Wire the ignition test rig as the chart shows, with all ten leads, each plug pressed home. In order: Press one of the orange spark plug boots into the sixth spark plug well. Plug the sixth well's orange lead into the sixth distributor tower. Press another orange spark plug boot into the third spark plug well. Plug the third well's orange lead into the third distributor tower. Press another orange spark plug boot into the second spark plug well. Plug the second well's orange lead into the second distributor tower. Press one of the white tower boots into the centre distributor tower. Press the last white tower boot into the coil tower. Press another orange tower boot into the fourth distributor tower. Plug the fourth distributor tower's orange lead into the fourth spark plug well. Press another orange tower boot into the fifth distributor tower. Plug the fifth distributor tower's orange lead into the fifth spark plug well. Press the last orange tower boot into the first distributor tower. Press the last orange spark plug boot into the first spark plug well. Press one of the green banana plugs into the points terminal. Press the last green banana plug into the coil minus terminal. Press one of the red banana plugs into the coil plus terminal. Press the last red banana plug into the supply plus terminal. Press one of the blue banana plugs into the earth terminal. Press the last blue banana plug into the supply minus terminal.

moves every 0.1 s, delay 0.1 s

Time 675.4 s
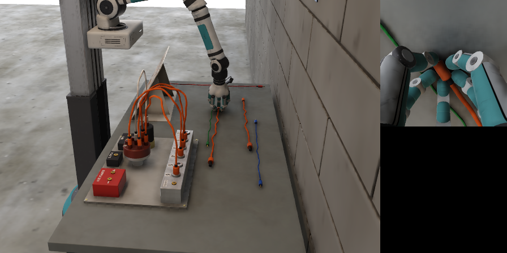C525 R533706746502597524491524403024t500476647i517495647m511514647r489514646l484495647e485555743

R497502495521500498500i495502500m500503500l505501500
R498501495521500498500l501500499
R498501496520500498500t500511494i486504491m491491494r507491494l514504491
R498501497515500498500t500521489i474508480m484481485r515481485l526508480
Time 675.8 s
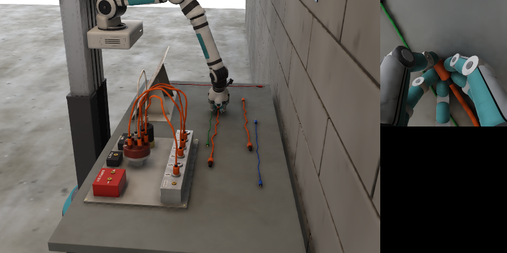C525 R533706745505586550492551414024t500476647i514496648m512513645r489514645l486496647e483562732

R498500498511500499500t500526484i466510471m479474475r520474476l534511471
R498500499i468510472m480475476
Rm480476477r520476477
Rt500517490i467510471r521477477l533512471
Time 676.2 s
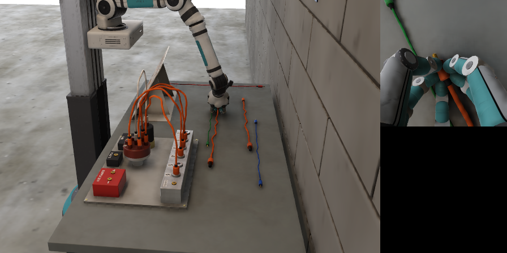C525 R533706744505579561493561421015t500483643i512497646m510510644r489511644l488496646e482568726

hold
Rm479477477
hold
Rr522477477l533513471
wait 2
R499499501
